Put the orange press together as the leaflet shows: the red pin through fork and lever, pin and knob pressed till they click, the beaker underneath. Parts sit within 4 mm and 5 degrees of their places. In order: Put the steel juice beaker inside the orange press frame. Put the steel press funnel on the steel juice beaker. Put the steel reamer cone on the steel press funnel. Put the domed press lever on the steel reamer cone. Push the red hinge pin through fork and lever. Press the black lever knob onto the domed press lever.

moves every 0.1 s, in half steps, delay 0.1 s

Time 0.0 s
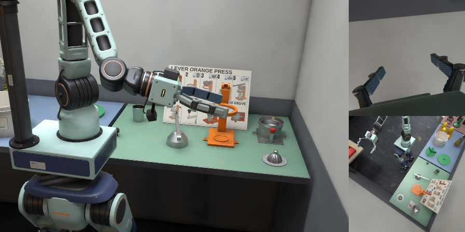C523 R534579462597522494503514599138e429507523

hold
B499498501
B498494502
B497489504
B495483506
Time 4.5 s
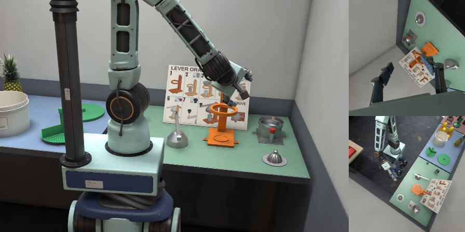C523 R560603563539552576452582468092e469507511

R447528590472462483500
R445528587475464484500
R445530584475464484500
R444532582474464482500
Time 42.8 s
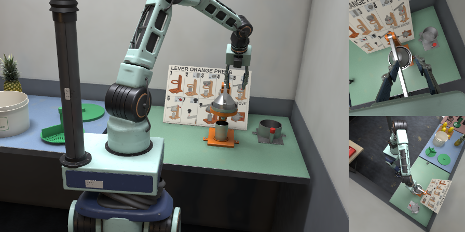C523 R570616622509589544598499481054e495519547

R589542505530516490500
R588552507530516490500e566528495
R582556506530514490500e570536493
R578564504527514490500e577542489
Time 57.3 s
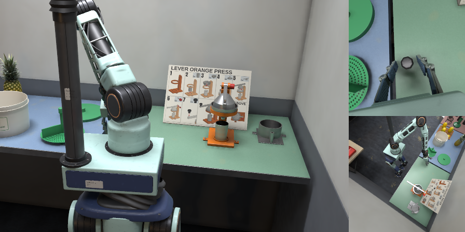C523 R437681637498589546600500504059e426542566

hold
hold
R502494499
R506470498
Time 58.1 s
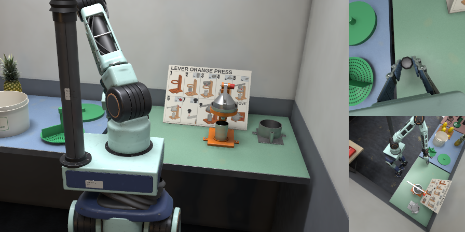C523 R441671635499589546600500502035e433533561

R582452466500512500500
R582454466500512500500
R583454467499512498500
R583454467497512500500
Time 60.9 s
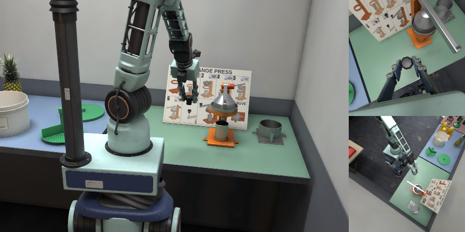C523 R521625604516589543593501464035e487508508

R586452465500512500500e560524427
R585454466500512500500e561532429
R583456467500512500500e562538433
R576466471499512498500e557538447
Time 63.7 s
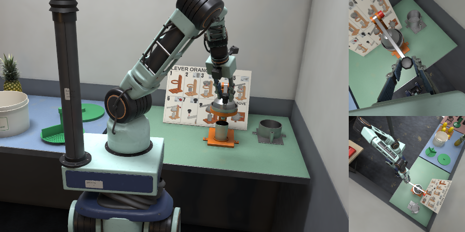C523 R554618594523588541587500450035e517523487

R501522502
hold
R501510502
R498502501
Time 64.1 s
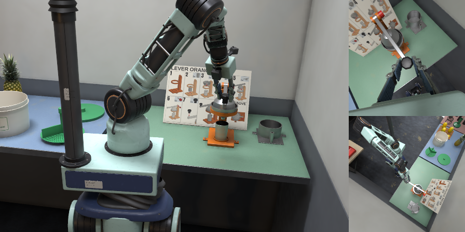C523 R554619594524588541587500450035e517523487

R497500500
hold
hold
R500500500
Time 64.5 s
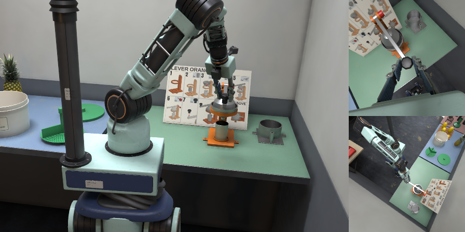C523 R554618594524588541586500450035e516523486

R500500500500500500523
hold
hold
hold
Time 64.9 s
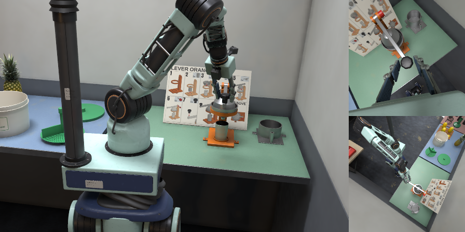C523 R554619594524588541586500450053e516523486

R500494497
R496468491
R494438482
R505424476e504522449
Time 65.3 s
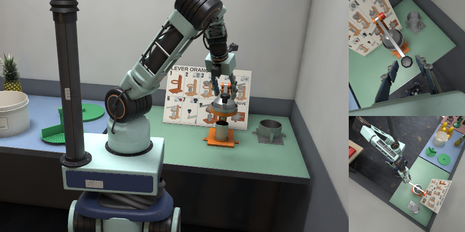C523 R553616593524588541586500450059e516523484

R522422476500500503500e529540448
R540424477e537544462
R547430480
R530458487
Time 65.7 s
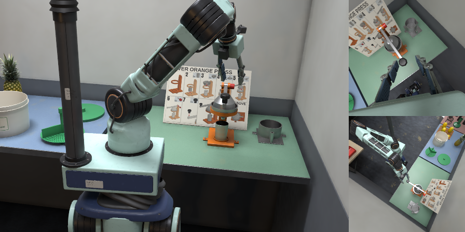C523 R559596587523588541586501450059e519530474

R510486497
hold
hold
hold
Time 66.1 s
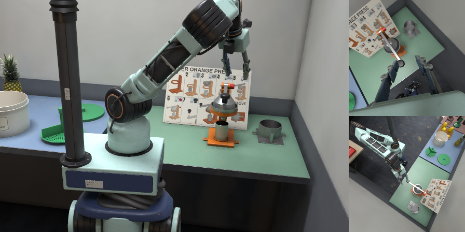C523 R561593586523588541586501450059e521532473

hold
hold
hold
hold
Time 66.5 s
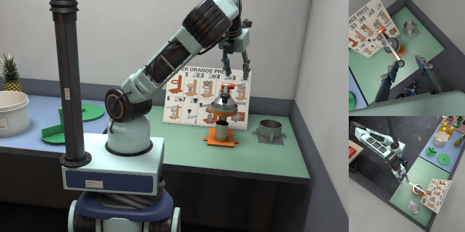C523 R561593586523588541586501450059e521532473

hold
hold
hold
hold
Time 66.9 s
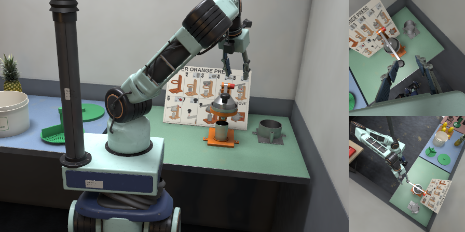C523 R561593586523588541586501450059e521532473

done
